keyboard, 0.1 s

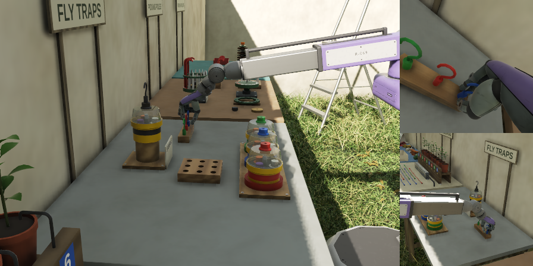R -45 473 1647, 0 100 0, -98 0 21, 14, tips 15 32 122, 23 63 123, 6 61 123, -9 32 78, -18 33 70. Base. Camera 521, 0 30 95, 100 0 0

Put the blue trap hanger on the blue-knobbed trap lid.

> x7 index 0 -1 0 middle 0 -2 0
